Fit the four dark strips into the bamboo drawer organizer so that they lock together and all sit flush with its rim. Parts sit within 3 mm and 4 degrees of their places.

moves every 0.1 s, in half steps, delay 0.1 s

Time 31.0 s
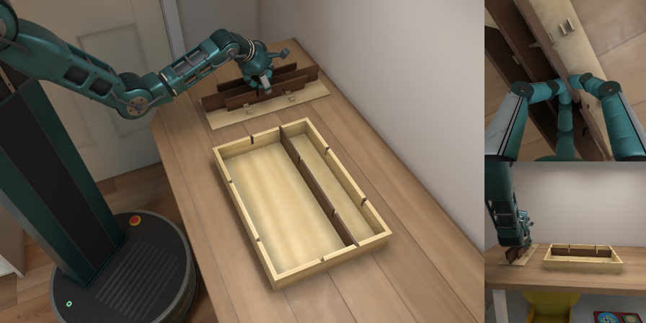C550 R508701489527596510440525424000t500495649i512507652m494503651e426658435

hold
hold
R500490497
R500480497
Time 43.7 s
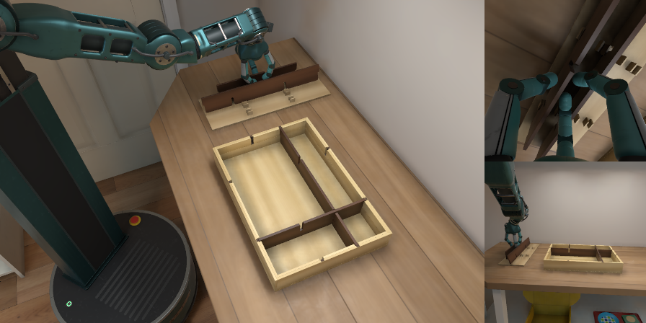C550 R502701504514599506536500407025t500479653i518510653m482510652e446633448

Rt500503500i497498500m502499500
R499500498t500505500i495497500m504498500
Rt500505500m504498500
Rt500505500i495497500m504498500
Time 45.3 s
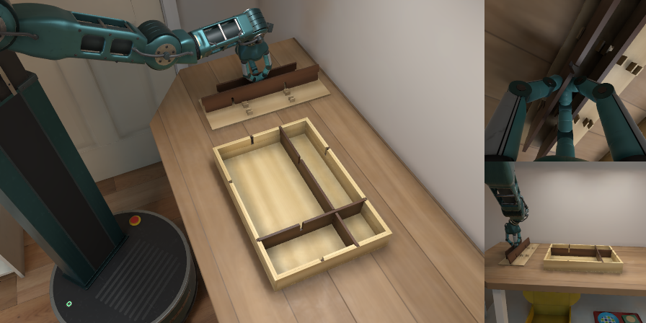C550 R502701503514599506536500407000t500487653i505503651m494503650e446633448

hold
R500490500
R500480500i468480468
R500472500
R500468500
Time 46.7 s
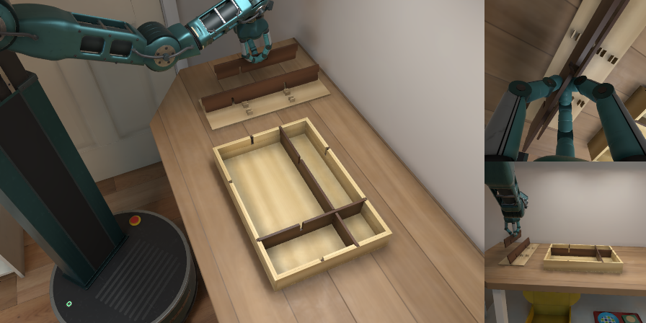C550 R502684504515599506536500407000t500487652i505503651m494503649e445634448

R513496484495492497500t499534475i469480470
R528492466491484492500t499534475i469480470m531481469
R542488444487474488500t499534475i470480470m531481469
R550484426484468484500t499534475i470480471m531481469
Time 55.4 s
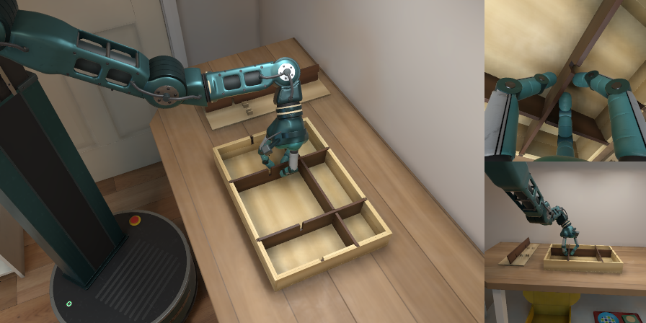C550 R514702414484598493461500592026t500478652i519511652m482510651e452639422

Rt500501500
hold
hold
R500474500
R500448503
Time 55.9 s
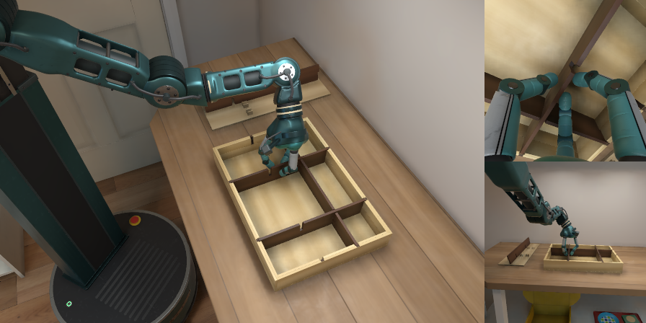C550 R514702414484598493461500592024t500480652i518510652m483510652e452639422

R497440515502502499500
R493446535503502497500t500498500i502501500m498501500
R489462567503502495500
R483480595503504495500
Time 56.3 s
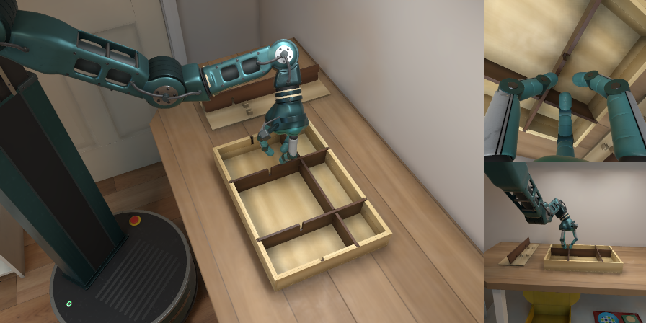C550 R514690419486599495462499593026t500479652i518511652m482510652e451640425

R479492609505504493500
R479496612506502492500
R477498609506500492500
R477498606506500492500
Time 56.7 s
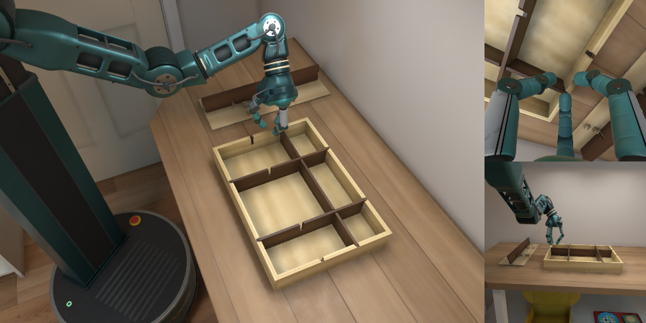C550 R510688443492600499464498593028t500478652i519511652m481511652e447640436

R477498606506502492500
R477498609506502492500
R475498610508500491500
R472500607508500488500
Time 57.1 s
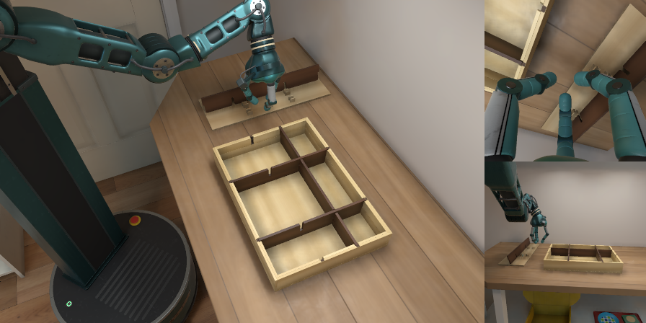C550 R505688466498600503465497594028t500478652i520511652m481511652e443637447

R472502607508500488500
R473504604510500487500
R477514585510500487500
R483522561508500488500
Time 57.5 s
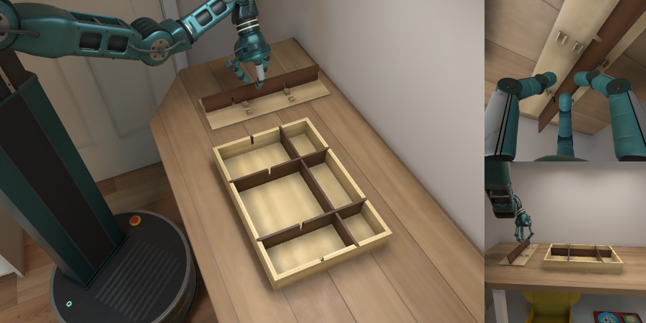C550 R499689488508599509464495593028t500478652i520511652m481511652e438634457

R492518531
R496506508503500497500
R502500499
hold
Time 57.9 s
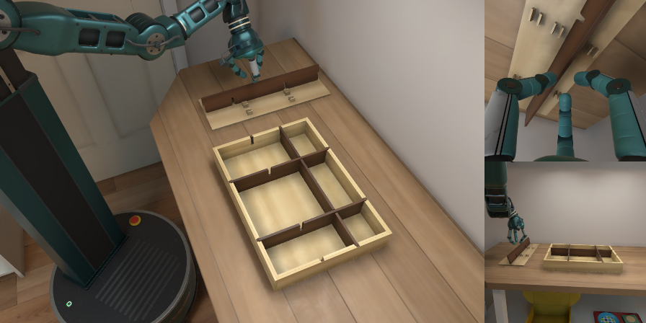C550 R498691495512599512464494593028t500478652i520511652m481511652e437634458

hold
R500516500
R502532499501500502500
R503534495
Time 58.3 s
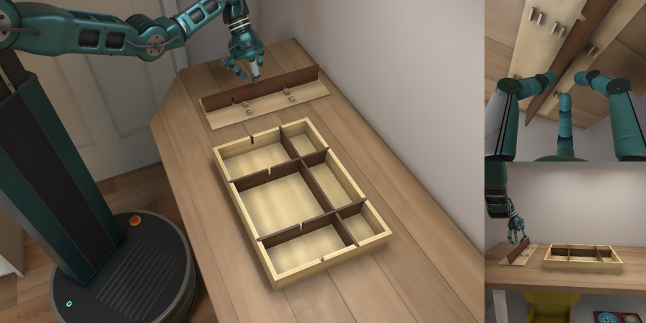C550 R498693494512599512464493593028t500478652i520511652m481511652e437634458

R505526490
R504524489
R502524490
R502516493
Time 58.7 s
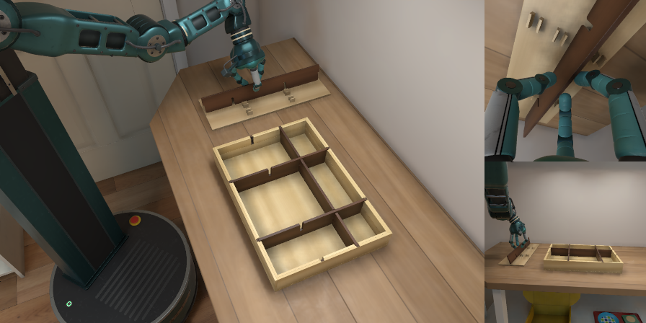C550 R499700493511599512464492593028t500478652i520511652m481511652e437635457

hold
hold
Rt500502500i498499500m502499500
Rt500505500i496498500m504497500
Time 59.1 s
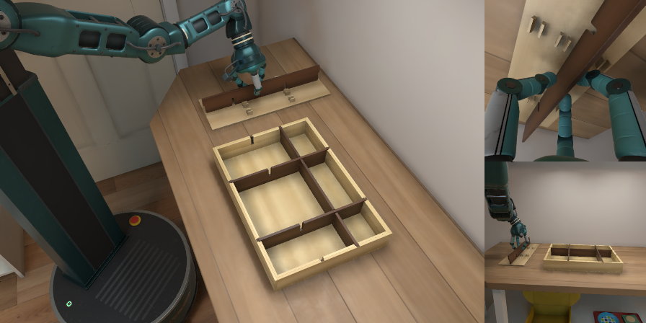C550 R499701492512599512464492593028t500478652i520511652m481511652e438635457

hold
Rt500505500i496498500m505497500
Rt500505500i496498500m505497500
Rt500505500i496498500m505497500
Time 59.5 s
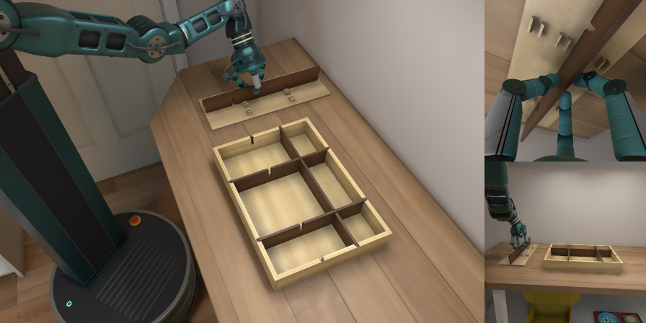C550 R499701492512599512464492593017t500484652i515509652m486508653e438635457

Rt500505500i496498500m505497500
Rt500499500i496498500m505497500
Rt500499500i496497500m506497499
Ri495497500m507496499
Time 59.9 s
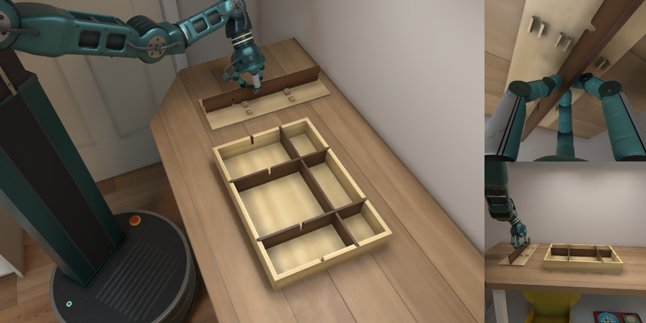C550 R499701492512599512464493593011t500486653i512507653m489506654e438635457

Ri495497500
Ri495497500
Rt500508496i492495495m509495494
Rt500521489i478487482m524486481
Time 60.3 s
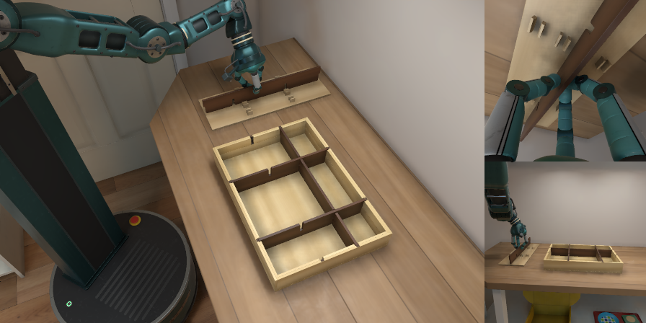C550 R499701492512599512464493593005t500484653i507504654m493504654e438635457

Rt500531480i467481467m535480465
Rt500533477i465480463m537478461
Ri465480464
hold
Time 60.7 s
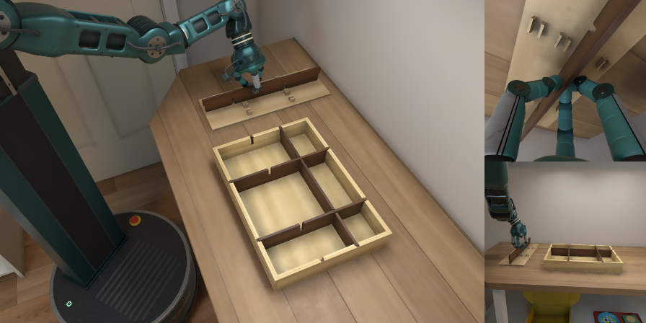C550 R499701492512599512464493593000t500487652i505503651m495503652e438635457

Rt500531478
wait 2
R500488500500500497500
R500478500
R497474500500500497500
R499470498
